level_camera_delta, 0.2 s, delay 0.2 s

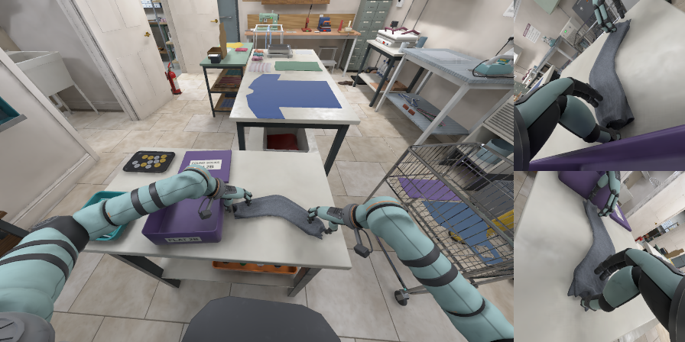R 193 517 248, -4 100 4, -75 -6 66, 42, tips 12 12 105, 18 67 106, 3 66 106. L -67 517 320, 5 100 2, -92 5 -39, 55, tips 13 -4 104, 18 -73 106, 4 -70 106. Base. Head 6 41. Camera 543, -1 73 69, 100 1 0

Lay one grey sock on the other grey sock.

R503496496501500501503t500499500i500501500m500502500 L499496498499514503506t500502500i500498499m500495500 B500500500
